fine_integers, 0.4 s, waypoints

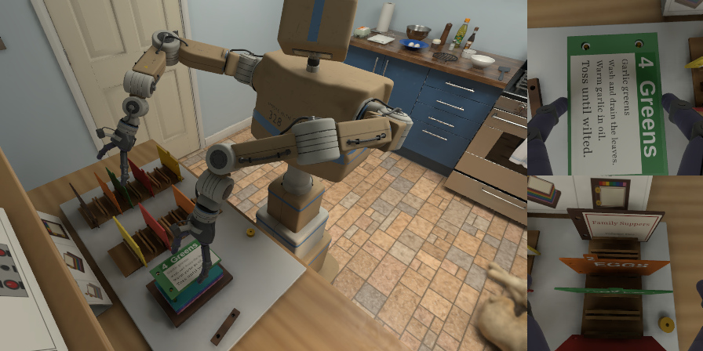R 579 -369 152, 61 0 -79, -1 -100 0, 126, tips 0 -92 135, 0 91 135. L 586 82 123, 48 0 -88, 0 -100 0, 98, tips 0 57 147, 0 -57 147. Base. Camera 743 479 786, -55 -50 -67, -70 72 4
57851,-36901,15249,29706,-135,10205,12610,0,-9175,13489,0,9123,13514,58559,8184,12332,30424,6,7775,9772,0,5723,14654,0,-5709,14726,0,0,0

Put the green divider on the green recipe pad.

57835,-36849,14662,29744,-10,10200,12610,0,-9176,13491,0,9113,13586,58559,8149,12287,30424,3,7770,8294,0,5223,14654,0,-4709,14826,-4,10,0
